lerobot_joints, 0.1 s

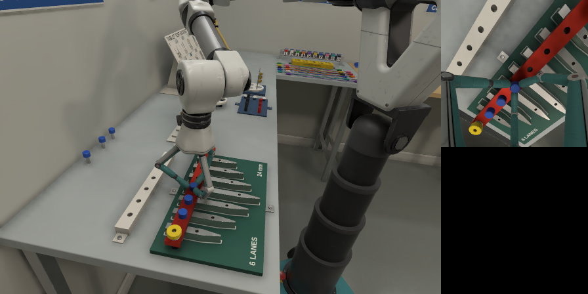R joints 85 35 -118 124 66 -69 -67, 430 -79 26, 3 -2 -100, -95 31 -3, 18, tips 0 -15 167, 14 9 167, -14 8 167. Torso joints 470. Base. Camera 539 383 473, -30 -79 -54, -95 31 7
{"j1.pos": 85.2, "j2.pos": 35.1, "j3.pos": -118.3, "j4.pos": 124.1, "j5.pos": 66.2, "j6.pos": -68.6, "j7.pos": -67.0, "grip.pos": 11, "thumb_x.pos": 0.0, "thumb_y.pos": -14.9, "thumb_z.pos": 166.5, "index_x.pos": 13.8, "index_y.pos": 8.5, "index_z.pos": 166.8, "middle_x.pos": -13.7, "middle_y.pos": 7.7, "middle_z.pos": 167.2, "t1.pos": 469.7, "forward.pos": 0.0, "left.pos": 0.0, "turn_left.pos": 0.0}

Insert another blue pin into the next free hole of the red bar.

{"j1.pos": 85.2, "j2.pos": 35.1, "j3.pos": -118.3, "j4.pos": 124.1, "j5.pos": 66.2, "j6.pos": -68.6, "j7.pos": -67.0, "grip.pos": 13, "thumb_x.pos": 0.0, "thumb_y.pos": -17.9, "thumb_z.pos": 166.5, "index_x.pos": 15.8, "index_y.pos": 9.5, "index_z.pos": 166.8, "middle_x.pos": -15.7, "middle_y.pos": 8.8, "middle_z.pos": 167.2, "t1.pos": 469.7, "forward.pos": -0.1, "left.pos": 0.1, "turn_left.pos": 0.0}
